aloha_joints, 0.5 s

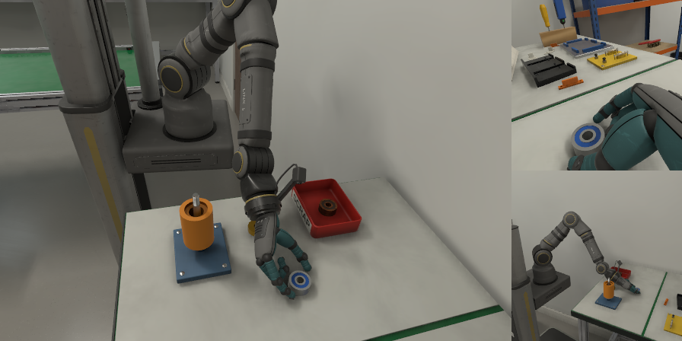R joints 34 39 -37 118 10 -28 86, 245 -508 16, 61 -51 -60, -64 -77 0, 31, tips 13 9 104, 12 69 106, 5 36 62. Torso joints 451. Camera 116 -794 467, 14 78 -61, 99 -14 4
[0.594, 0.677, -0.649, 2.062, 0.167, -0.483, 1.493, 0.38, 0.013, 0.009, 0.104, 0.012, 0.069, 0.106, 0.005, 0.036, 0.062, 0.451]

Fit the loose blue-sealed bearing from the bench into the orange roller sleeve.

[0.593, 0.677, -0.649, 2.061, 0.167, -0.482, 1.492, 0.24, 0.013, 0.017, 0.104, 0.013, 0.059, 0.106, 0.005, 0.036, 0.062, 0.451]
